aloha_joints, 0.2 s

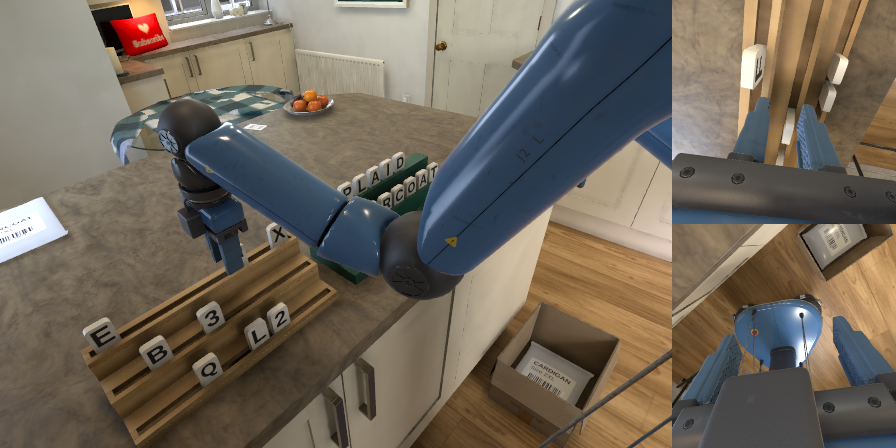R joints -15 5 111 0 -113 15, 446 -120 116, 4 1 -100, 0 -100 -1, 94. L joints 46 23 95 2 -113 71, 429 560 163, 8 3 -100, -90 -44 -9, 30. Torso joints 838. Base. Camera -85 509 549, 79 -21 -57, -31 -95 -8
[0.794, 0.393, 1.662, 0.037, -1.972, 1.245, 0.32, -0.254, 0.080, 1.942, 0.002, -1.977, 0.254, 1.00, 0.838, 0.000, 0.000, 0.000]

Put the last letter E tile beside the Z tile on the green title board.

[0.893, 0.507, 1.508, 0.028, -1.955, 1.142, 0.32, -0.254, 0.080, 1.942, 0.001, -1.977, 0.255, 1.00, 0.838, 0.000, 0.000, 0.000]
